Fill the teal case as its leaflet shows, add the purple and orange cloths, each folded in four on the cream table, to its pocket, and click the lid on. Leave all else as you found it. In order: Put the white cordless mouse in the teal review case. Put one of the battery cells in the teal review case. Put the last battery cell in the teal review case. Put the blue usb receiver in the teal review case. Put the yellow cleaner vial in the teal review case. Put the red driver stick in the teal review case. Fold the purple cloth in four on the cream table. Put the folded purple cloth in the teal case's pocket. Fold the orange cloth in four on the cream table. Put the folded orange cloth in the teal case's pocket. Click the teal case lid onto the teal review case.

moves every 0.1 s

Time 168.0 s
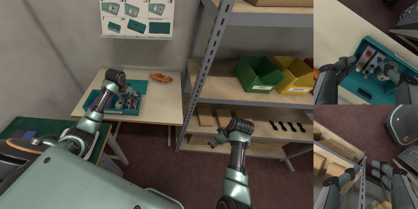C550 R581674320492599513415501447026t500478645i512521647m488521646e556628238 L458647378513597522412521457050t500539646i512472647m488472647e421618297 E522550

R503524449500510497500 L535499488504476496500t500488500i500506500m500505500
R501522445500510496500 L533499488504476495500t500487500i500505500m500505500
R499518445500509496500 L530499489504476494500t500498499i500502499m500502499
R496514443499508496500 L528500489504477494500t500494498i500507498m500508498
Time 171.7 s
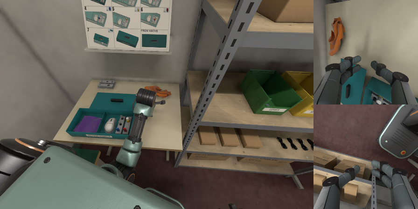C550 R572679245511598514403514481026t500478645i512521647m488521646e539614162 L488646365504588547504546412022t500520645i512481647m488481646e462629270 E522550

B563517498
B559516498
B551514498
B542511498
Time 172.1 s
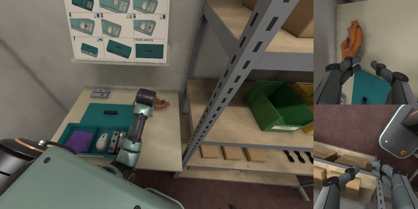C550 R572679244511598514403514481026t500478645i512521647m488521646e539613163 L488647365504589546504546411022t500520645i512481647m488481646e462629271 E522550

B534509499
B522505499
B511503500
hold
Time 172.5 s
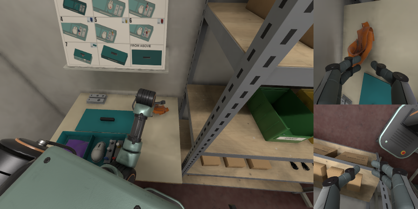C550 R572679244511598514403514481026t500478645i512521647m488521646e538613161 L488647364504589546504546411022t500520645i512481647m488481646e462629269 E522550

hold
hold
hold
hold
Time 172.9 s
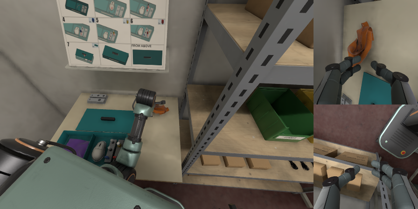C550 R572679245511598514403514481026t500478645i512521647m488521646e539614163 L488646365504588547504547412022t500520645i512481647m488481646e462629271 E522550

L502503512497499497500
L505505523493499496500
L511507532490498501500
L517508536488497508500
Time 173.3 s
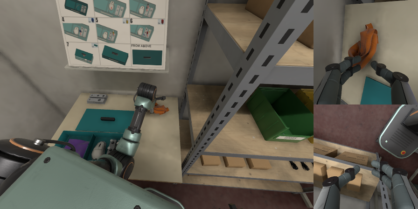C550 R572679245511598514403514481026t500478645i512521647m488521646e539614162 L491649373505592539506539408022t500520645i512481647m488481646e461626283 E522550

L520507534488498509500
L515506528489499505500
L507504518492499502500
L501500508
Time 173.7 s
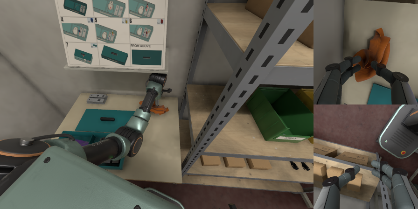C550 R572679245511598514403514481026t500478645i512521647m488521646e538613162 L496652385495597524506524403022t500520645i512481647m488481646e468615300 E522550

hold
hold
hold
L500500499
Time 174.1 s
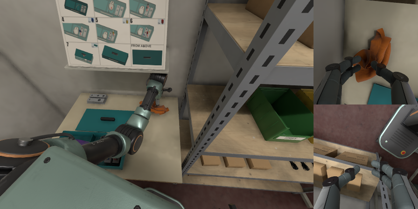C550 R572679245511598514403514481026t500478645i512521647m488521646e538613162 L497652385495597524506524403022t500520645i512481647m488481646e468614301 E522550

hold
hold
L499507500
L499516501
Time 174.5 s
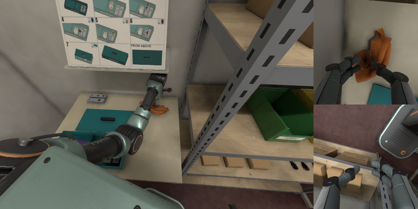C550 R572679245511598514403514481026t500478645i512521647m488521646e538613162 L497653385495597524506524403022t500520645i512481647m488481646e468614301 E522550

L498521501
L498519501
L499516500
L499513500
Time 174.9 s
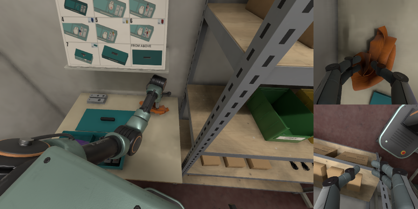C550 R572679245511598514403514481026t500478645i512521647m488521646e538613162 L496661386495597524506524403022t500520645i512481647m488481646e467615300 E522550

L499507500
hold
L500499499
hold
hold
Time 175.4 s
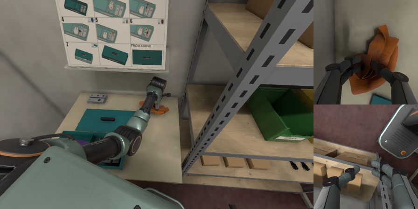C550 R572679245511598514403514481026t500478645i512521647m488521646e538613162 L496663386495597524506524403022t500520645i512481647m488481646e467615300 E522550

hold
L500501499t500496500i500505500m500505500
L500503500
Lt500496501i500506500m500505500
L500500501t500496501i500506500m500505500
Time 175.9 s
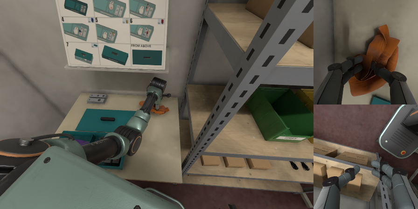C550 R572679245511598514403514481026t500478645i512521647m488521646e538613162 L496664386495597524506524403014t500517645i512486647m488486647e467615300 E522550

L500499501t500496500i500506500m500505500
L500499501t500494500i500506500m500505500
L500499501t500494500i500506500m500505500
L500499501t500495500i500506500m500505500
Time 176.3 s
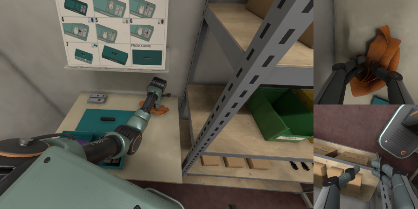C550 R572679245511598514403514481026t500478645i512521647m488521646e538613162 L497664387495597524506524403002t500511646i512492647m488491647e467615301 E522550

L500498501t500494500i500506500m500505500
Lt500494500i500506500m500505500
Lt500493499m500506499
Lt500494497i500506497m500505498
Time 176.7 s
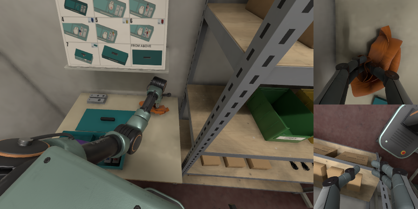C550 R572679245511598514403514481026t500478645i512521647m488521646e538613162 L497664388495597524506524403000t500508647i512495648m488495647e467614301 E522550

Lt500487494i500512495m500510496
Lt500481490i500517492m500514493
Lt500480489i500518491m500515492
Lm500515493
hold
Lt500481490
hold
L499496498501500499500
L499488493503500497500
L498480488505500495500
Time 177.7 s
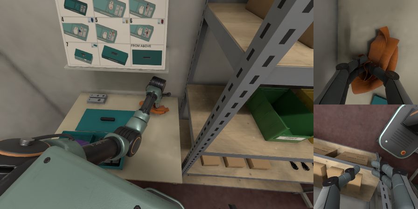C550 R572679245511598514403514481026t500478645i512521647m488521646e538613162 L496662387497597525506526404000t500507646i512496648m488495647e466616299 E522550

L498476484505501494500
L498473480504501494500
L499474477505500493500
L500475473507499490500
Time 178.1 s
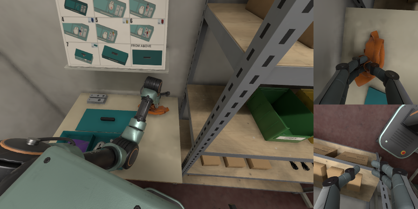C550 R572679245511598514403514481026t500478645i512521647m488521646e538613162 L496651378508594534509533406000t500507646i512496648m488495647e464622291 E522550

L499475469509499485500
L499473466511500481500
L499469464510500481500
R499499499 L501465463509500482500
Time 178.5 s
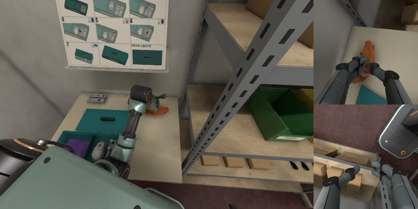C550 R572679245511598514403514481026t500478645i512521647m488521646e539614162 L497639364530583546519542412000t500507646i512496648m488495647e456629275 E522550

L504461466508500483500
L506458470505500483500
L507456474501500484500
L507454475497501484500
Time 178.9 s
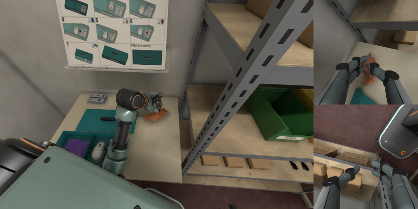C550 R572679245511598514403514481026t500478645i512521647m488521646e538614162 L500621352548571551530541414000t500507646i512496648m488495647e452631266 E522550

L507454476492503483500
L507454479488504484500
L506453483486505486500
L505452487487505488500
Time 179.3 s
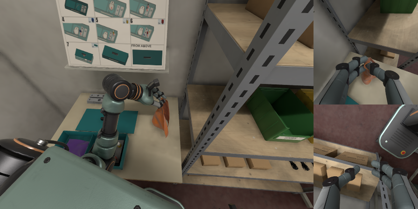C550 R572679245511598514403514481026t500478645i512521647m488521646e539613162 L503602344565566537532520407000t500507646i512496648m488496647e441629281 E522550

L504451491490504489500
L504453494493502490500
L504461495496501493500
L503474496
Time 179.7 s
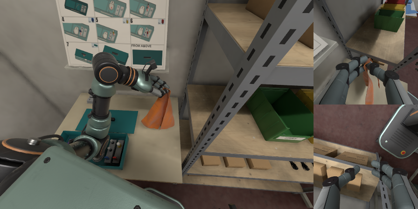C550 R572679245511598514403514481026t500478645i512521647m488521646e539613162 L505585341573561529531508405000t500507646i512496648m488496647e434620299 E522550

L502486498
hold
L500499499
hold
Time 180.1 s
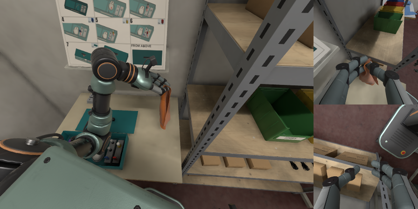C550 R572679245511598514403514481026t500478645i512521647m488521646e538613162 L505582341574561529531508405000t500507646i512496648m488496647e435618302 E522550

hold
hold
hold
hold
